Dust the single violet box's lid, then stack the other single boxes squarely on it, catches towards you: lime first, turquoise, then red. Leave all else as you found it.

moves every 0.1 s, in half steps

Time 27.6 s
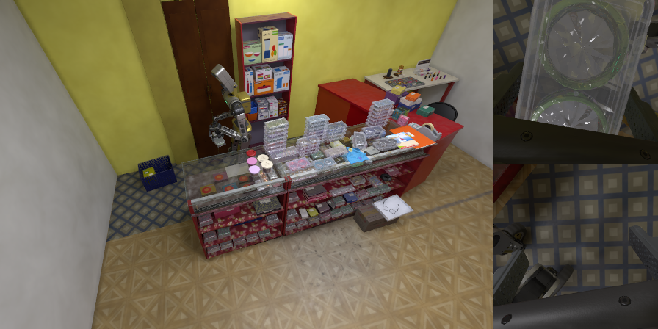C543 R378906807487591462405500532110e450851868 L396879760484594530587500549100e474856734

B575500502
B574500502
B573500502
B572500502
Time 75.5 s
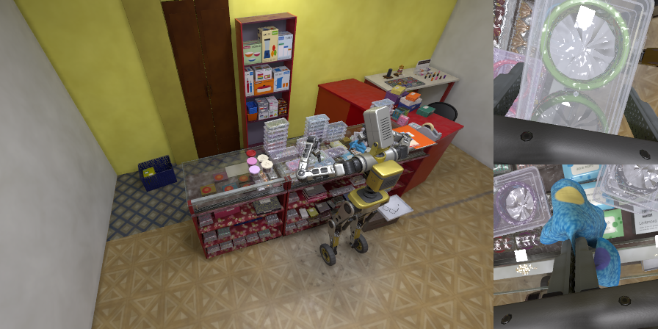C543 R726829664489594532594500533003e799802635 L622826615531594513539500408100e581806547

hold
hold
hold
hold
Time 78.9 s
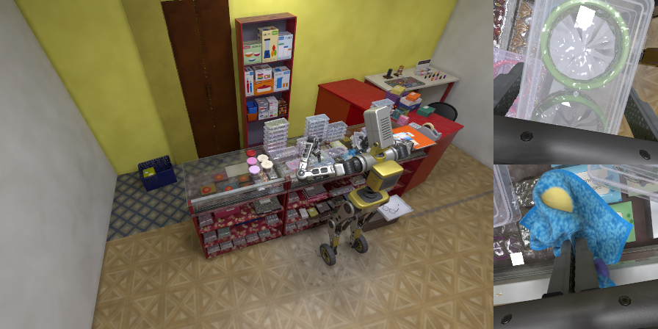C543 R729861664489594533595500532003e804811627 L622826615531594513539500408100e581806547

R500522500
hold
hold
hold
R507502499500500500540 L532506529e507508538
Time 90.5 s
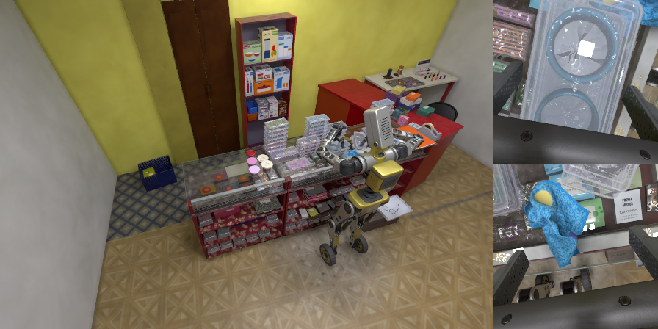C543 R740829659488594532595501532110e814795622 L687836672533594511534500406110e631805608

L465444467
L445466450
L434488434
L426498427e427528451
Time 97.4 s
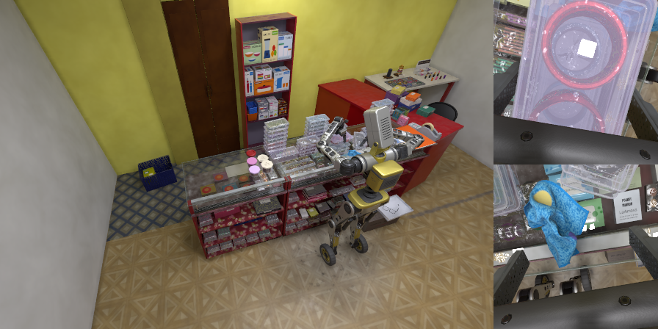C543 R741829659488594532595501532110e814795623 L688822672532594512534500406106e629793611

hold
hold
hold
hold
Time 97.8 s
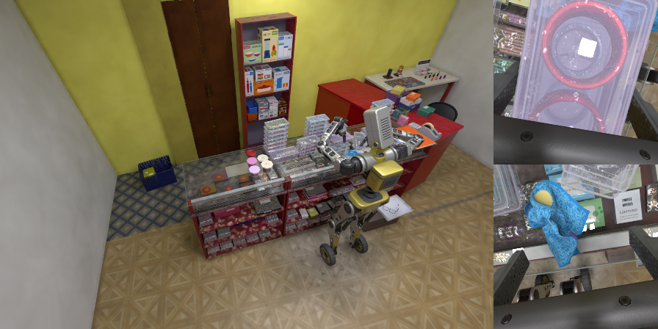C543 R741829659488594532595501532110e814795622 L687822672532594512534500406106e629793611

L501520498
L501540498
L500542500497500501500
L500530500
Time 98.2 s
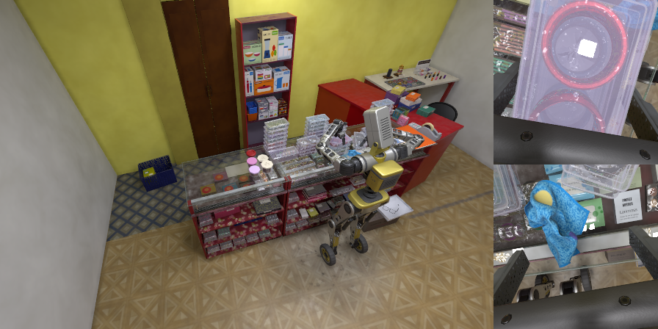C543 R740829659488594532595501532110e814795622 L687829672532594511534499406106e629796610

L501522498
L498516499
L498508499
L500502500
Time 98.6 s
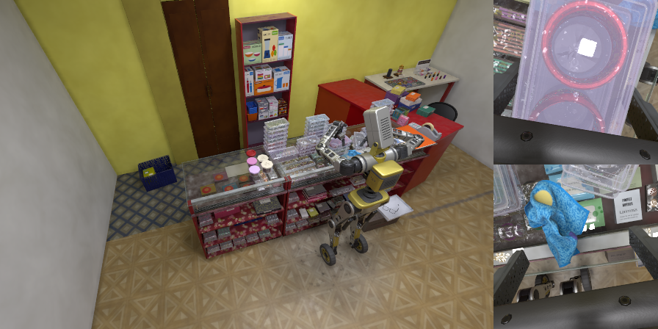C543 R741829659488594532595501532110e814795622 L687832672532594511534500406106e628798609

hold
hold
L500502500500500500510
hold
hold
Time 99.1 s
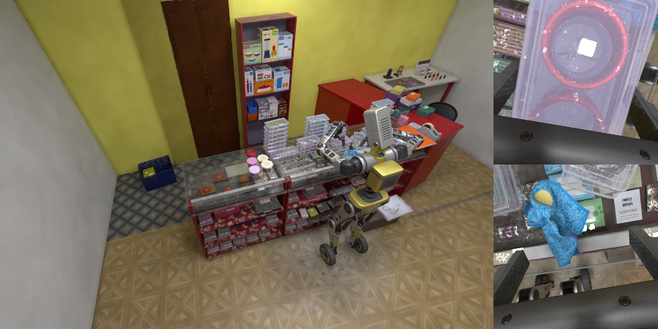C543 R740829659488594532595501532110e814795622 L687832672532594511534500406110e628798609

hold
L500480500
L500446500
L490428492
L475434479e480480496
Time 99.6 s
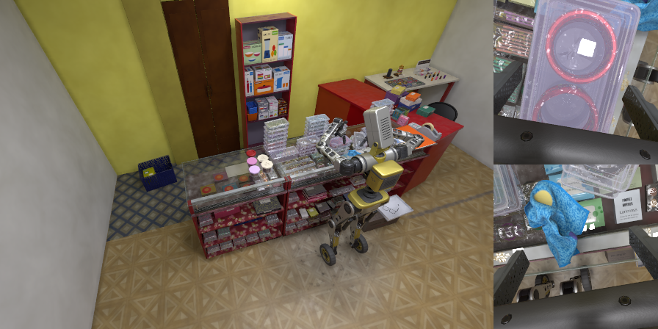C543 R741829659488594532595501532110e814795622 L687823671532594511534500406110e628794610

L452454462
L433476447
L423490437
L420496433
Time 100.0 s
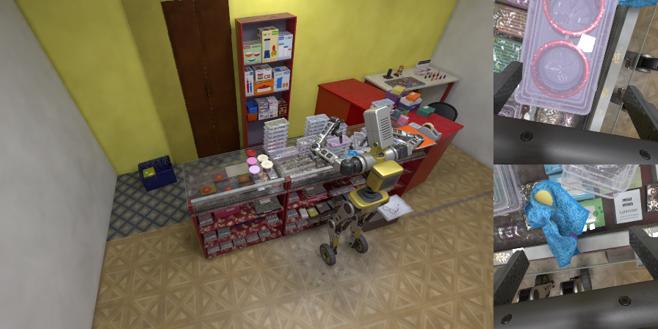C543 R740829659488594532595501532110e814795622 L673816661532594512534500406110e615795604

L420496433
L419496435e421496436
L419496435e426490432
L419494435
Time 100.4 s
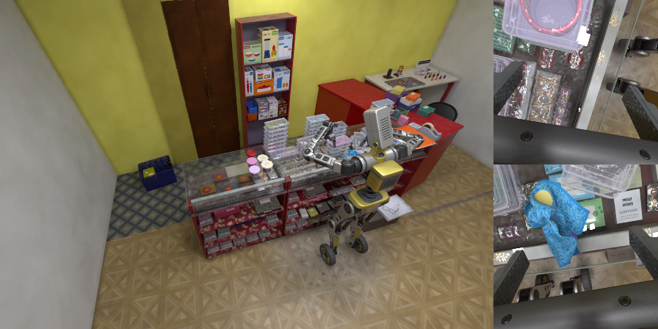C543 R740829659488594532595501532110e814795622 L656815647532594512534500406110e598795590

L420494433
L420496433
L421496436
L421494436
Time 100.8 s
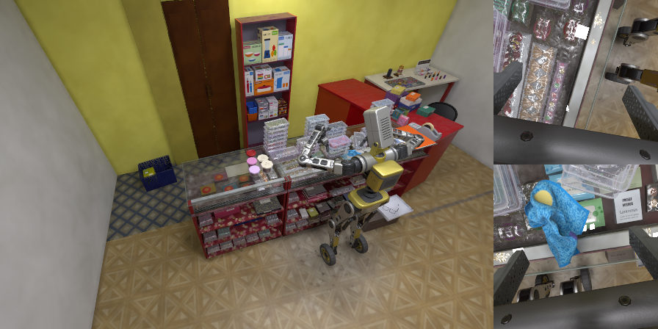C543 R740829659488594532595501532110e814795622 L638813632532594512534500406110e586796573

L438494450
L471498475
hold
hold
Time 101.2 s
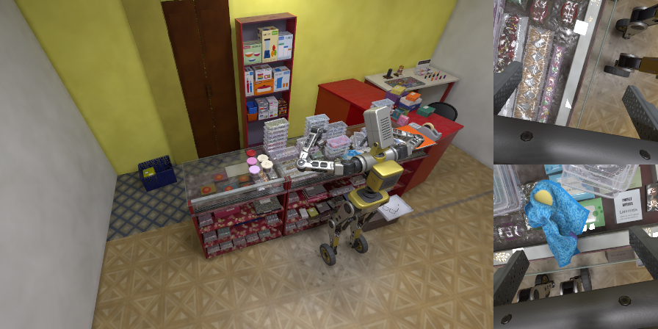C543 R741829659488594532595501532110e814795622 L630813626532594512534500406110e582795563

hold
hold
hold
hold
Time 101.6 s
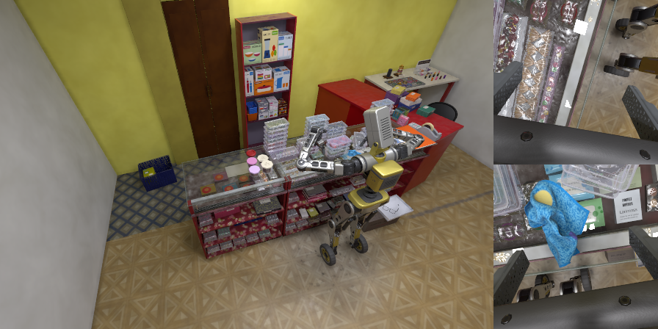C543 R740829659488594532595501532110e814795622 L630813626532594511534500406110e582795564

hold
hold
hold
hold
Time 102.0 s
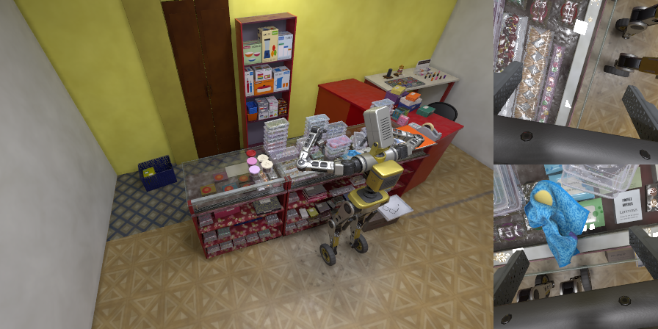C543 R740829659488594532595501532110e814795622 L630813626532594511534500406110e582795564

done
